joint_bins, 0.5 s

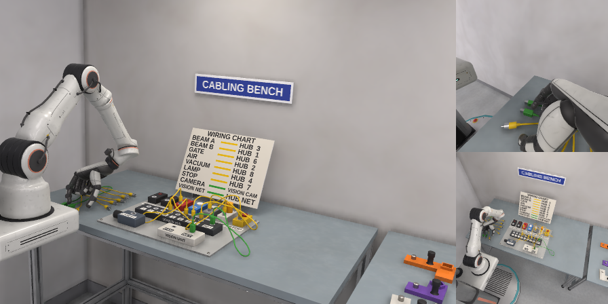R joints -7 43 101 -118 -89 99, 427 166 28, -51 -10 -86, -20 98 1, 45, tips 22 20 175, 21 112 176, 8 62 106, -14 58 94, -30 56 85. Torso joints 573. Base. Camera -794 -1199 671, 85 47 -22, 50 -87 6

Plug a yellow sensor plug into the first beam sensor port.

119 131 129 131 136 127 84 127 128 128 128 128 128 128 128 128 128 128 128 128 128 128 128 128 128 128
